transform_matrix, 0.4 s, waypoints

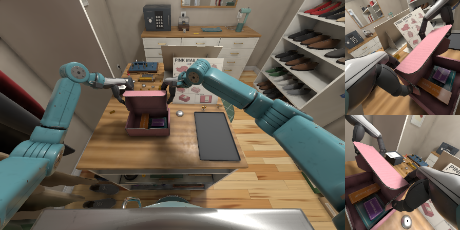R 560 33 170, -12 33 -94, 89 45 4, 45, tips 14 17 124, 21 76 125, 4 77 126. L 558 218 167, -11 -31 -94, -90 43 -4, 45, tips 14 -17 124, 21 -76 125, 4 -77 125. Base. Head 0 50. Camera 127 0 553, 64 0 -77, 0 -100 0
right matrix: -0.433 0.893 -0.122 0.560 0.832 0.449 0.325 0.033 0.345 0.039 -0.938 0.170; gripper: 0.045; thumb: 0.014 0.017 0.124; index: 0.021 0.076 0.125; middle: 0.004 0.077 0.126
left matrix: -0.420 -0.901 -0.111 0.558 -0.845 0.433 -0.314 0.218 0.331 -0.038 -0.943 0.167; gripper: 0.045; thumb: 0.014 -0.017 0.124; index: 0.021 -0.076 0.125; middle: 0.004 -0.077 0.125
base: 0.000 0.000 0.000
head: -0.001 0.872

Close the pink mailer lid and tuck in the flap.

right matrix: -0.512 0.856 0.068 0.531 0.792 0.440 0.422 0.032 0.332 0.270 -0.904 0.154; gripper: 0.043; thumb: 0.017 0.018 0.125; index: 0.022 0.075 0.126; middle: 0.004 0.077 0.125
left matrix: -0.501 -0.862 0.076 0.530 -0.803 0.430 -0.412 0.217 0.322 -0.268 -0.908 0.150; gripper: 0.044; thumb: 0.017 -0.018 0.125; middle: 0.004 -0.076 0.125
head: -0.003 0.872
